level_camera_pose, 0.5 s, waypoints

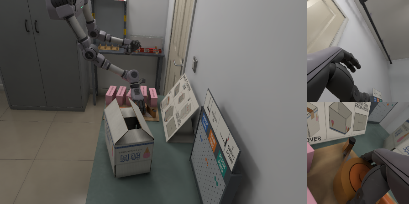R -20 920 1370, 0 100 0, 42 0 -91, 96, tips 16 -10 123, 27 118 118, 5 109 125, -16 103 121, -38 96 106. L -109 659 1812, 5 -1 -100, -50 87 -3, 60, tips 14 -9 124, 24 -84 125, 5 -85 125, -14 -85 122, -36 -85 110. Base. Camera 1803, 4 53 84, 100 -8 0
R495730593500600500542500409096t500500500i500500500m500500500r500500500l500500500 L473665703505499400450587497060t500500500i500500500m500500500r500500500l500500500 B500500500

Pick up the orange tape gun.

R495703596500600506539505408092t499536500i496459510m500473500r501493502 Lr500501500
